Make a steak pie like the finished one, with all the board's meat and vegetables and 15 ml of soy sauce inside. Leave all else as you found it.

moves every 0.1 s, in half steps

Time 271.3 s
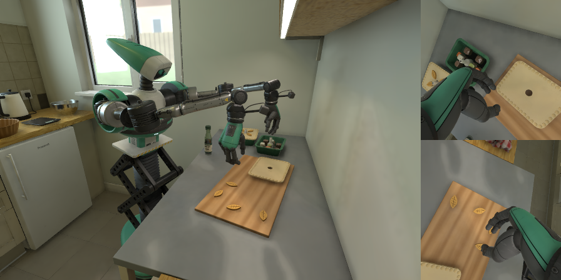C521 R528588432530588538445548432032t515523624i524570626m506570625r490540566l479539560e442547431 L575586506466588467438452438032t514477624i524430625m506430625r490460566l479461560e523548572

L481498441500508500500 B501506522
L482498444500508500500e497492458 B501505522
L483500444498508499500e498490461 B501505521
L482498446498508499500 B501505520
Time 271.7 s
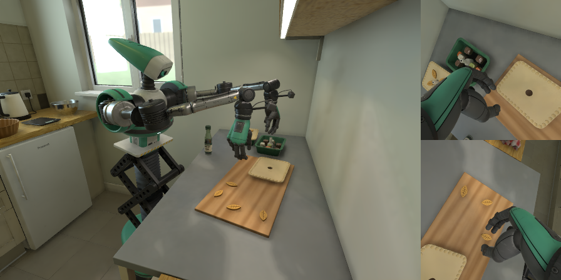C521 R536588442527588540450548428032t515523624i524570626m506570625r490540566l479539560e451547435 L575586506466588466438452438032t514477624i524430625m506430625r490460566l479461560e522547572

L483500449500508500500 B501505519
L486500453500508500500 B501505518
L487498455500508500500 B501505517
L488498458500506500500 B501504515
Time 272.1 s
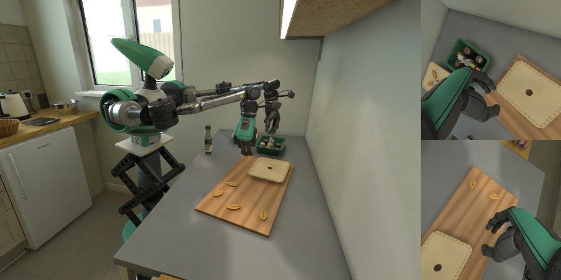C521 R542588450525588541454548425032t515523624i524570626m506570625r490540566l479539560e457547439 L575586506465588467438452438032t514477624i524430625m506430625r490460566l479461560e521546571

L488500462500506500500 B501504514
L489500465 B501504513
L491498469499504497500 B501503512
L491498473499504497500 B501502511
